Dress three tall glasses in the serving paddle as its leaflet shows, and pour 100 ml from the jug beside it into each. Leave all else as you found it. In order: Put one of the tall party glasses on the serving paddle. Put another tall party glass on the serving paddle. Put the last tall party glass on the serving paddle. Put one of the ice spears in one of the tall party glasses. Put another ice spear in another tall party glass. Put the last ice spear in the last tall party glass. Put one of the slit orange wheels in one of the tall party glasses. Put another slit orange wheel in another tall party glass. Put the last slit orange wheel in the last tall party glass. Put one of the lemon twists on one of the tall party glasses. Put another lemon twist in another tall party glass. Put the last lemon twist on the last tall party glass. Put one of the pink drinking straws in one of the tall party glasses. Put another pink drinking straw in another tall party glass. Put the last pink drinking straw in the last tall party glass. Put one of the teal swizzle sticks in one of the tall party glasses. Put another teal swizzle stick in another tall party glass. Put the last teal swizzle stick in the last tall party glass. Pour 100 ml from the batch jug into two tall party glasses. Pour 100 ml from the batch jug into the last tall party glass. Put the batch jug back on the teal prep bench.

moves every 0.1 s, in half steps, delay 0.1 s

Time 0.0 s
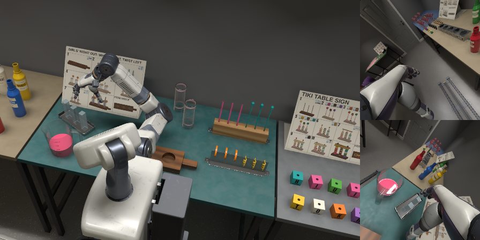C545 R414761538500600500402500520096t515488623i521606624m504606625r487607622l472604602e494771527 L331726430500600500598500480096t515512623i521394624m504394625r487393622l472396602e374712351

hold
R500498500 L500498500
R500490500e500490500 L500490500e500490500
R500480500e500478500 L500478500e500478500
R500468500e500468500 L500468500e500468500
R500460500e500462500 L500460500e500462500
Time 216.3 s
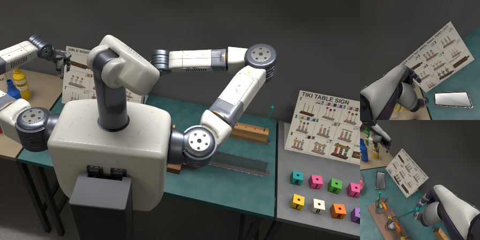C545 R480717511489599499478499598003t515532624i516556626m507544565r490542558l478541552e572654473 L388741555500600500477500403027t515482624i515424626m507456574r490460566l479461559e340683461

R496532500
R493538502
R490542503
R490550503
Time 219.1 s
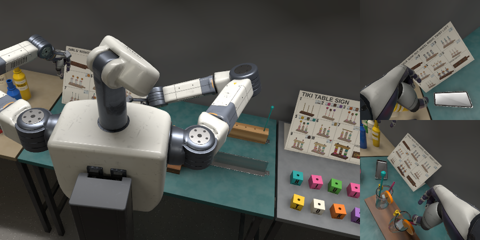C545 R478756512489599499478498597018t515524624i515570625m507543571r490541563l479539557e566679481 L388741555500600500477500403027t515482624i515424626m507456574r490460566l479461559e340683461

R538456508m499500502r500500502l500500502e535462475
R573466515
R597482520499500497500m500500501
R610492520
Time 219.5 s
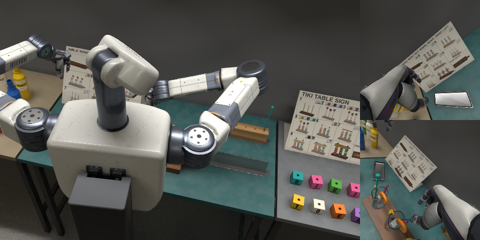C545 R485749514490599500478498597017t515524624i515570625m506543574r490541566l479539559e573672476 L387741555501600500477500403027t515482624i515424626m507456574r490460566l479461559e340683461

R613500524e574490428
R611500523501500498500e563488430
R609500522
R607500521501500496500
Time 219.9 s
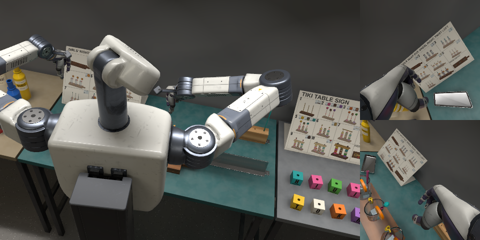C545 R507748518491600499478499597017t515524624i515570625m506543574r490541566l479539560e588670462 L388741555500600500477500403027t515482624i515424626m507456574r490460566l479461559e340683461

R611502523
R611500523499500497500e539512436
R611500523499500497500
R610500525e530520443
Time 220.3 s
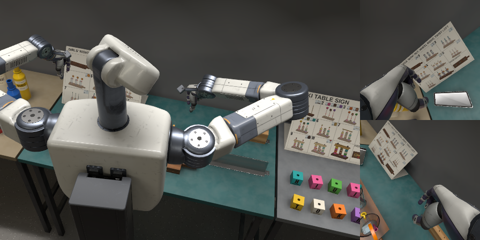C545 R529748522493600499478499597017t515524624i515570625m506543574r490541566l479539560e598671449 L388741555500600500477500403027t515482624i515424626m507456574r490460566l479461559e340683461

R609500524501500496500e527518446
R611502523
R611500523
R609500522501500498500
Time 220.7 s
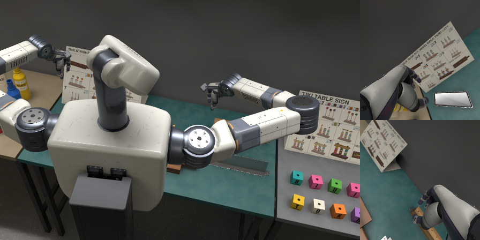C545 R552748527494600500478499597017t515524624i515570625m506543574r490541566l479539560e603674438 L388741555500600500477500403027t515482624i515424626m507456574r490460566l479461559e340683461

R609500522500500496500
R609502522
R609502522
R611500523501500496500e500504500
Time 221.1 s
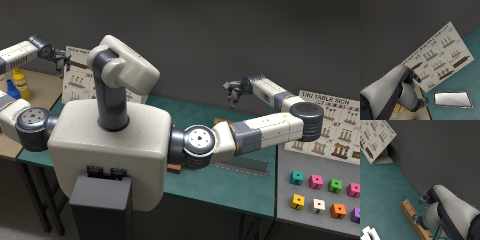C545 R574748532496600499478500598017t515524624i515570625m506543574r490541566l479539560e605676433 L388741555500600500477500403027t515482624i515424626m507456574r490460566l479461559e340683461

R611500523
R610498525501500496500
R609502522
R609502522501500496500
